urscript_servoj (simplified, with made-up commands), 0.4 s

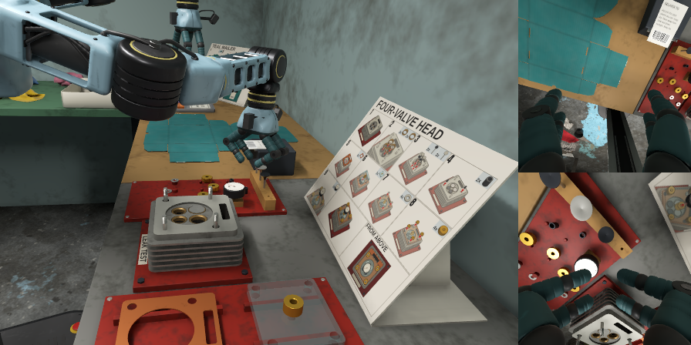R joints 66 42 -67 79 -107 98 -87, 529 -268 907, -9 -4 -100, 50 -87 -1, 28, tips 19 -22 109, 19 22 109, -19 22 109, -19 -22 109. L joints 104 32 -90 84 -79 98 -37, 518 135 1090, 0 0 -100, 0 -100 0, 112, tips 19 66 131, 19 -66 131, -19 -66 131, -19 66 131. Torso joints 715. Base. Camera 155 -934 1213, 47 80 -38, 87 -48 7
right: servoj([1.1554, 0.7415, -1.1761, 1.3821, -1.8729, 1.7070, -1.5180])
right: rq_move(192)
right: set_thumb([0.019, -0.022, 0.109])
right: set_index([0.019, 0.022, 0.109])
right: set_middle([-0.019, 0.022, 0.109])
right: set_ring([-0.019, -0.022, 0.109])
left: servoj([1.8092, 0.5567, -1.5688, 1.4643, -1.3844, 1.7181, -0.6492])
left: rq_move(0)
left: set_thumb([0.019, 0.066, 0.131])
left: set_index([0.019, -0.066, 0.131])
left: set_middle([-0.019, -0.066, 0.131])
left: set_ring([-0.019, 0.066, 0.131])
set_torso([0.715])
set_base([0.000, 0.000, 0.0000])

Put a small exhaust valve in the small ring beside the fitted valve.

right: servoj([1.1784, 0.6025, -1.2058, 1.1809, -1.9209, 1.6501, -1.5743])
right: set_index([0.019, 0.021, 0.109])
right: set_ring([-0.019, -0.021, 0.109])
left: servoj([1.8095, 0.5577, -1.5681, 1.4666, -1.3830, 1.7186, -0.6476])
set_base([0.000, 0.000, 0.0002])
